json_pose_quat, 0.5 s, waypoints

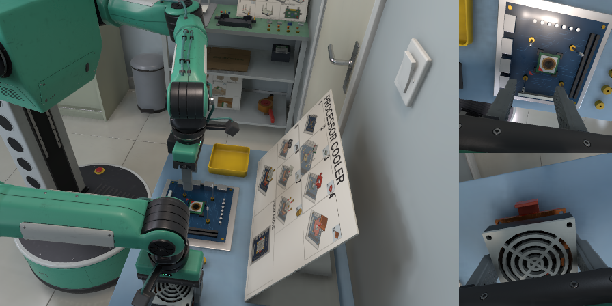R 711 -413 27, 0 -1 -100, -97 -26 0, 82. L 633 -184 106, -1 0 -100, 26 -97 0, 50. Camera 909 -685 675, -26 71 -66, 93 37 4
{"right": {"position": [0.711, -0.413, 0.027], "rotation": [0.002, 0.793, -0.609, 0.004], "gripper": 0.082}, "left": {"position": [0.633, -0.184, 0.106], "rotation": [0.002, 0.991, 0.131, -0.004], "gripper": 0.050}}

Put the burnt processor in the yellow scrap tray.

{"right": {"position": [0.711, -0.414, 0.028], "rotation": [0.002, 0.793, -0.609, 0.005], "gripper": 0.070}, "left": {"position": [0.640, -0.205, 0.098], "rotation": [0.005, 0.991, 0.130, 0.000]}}
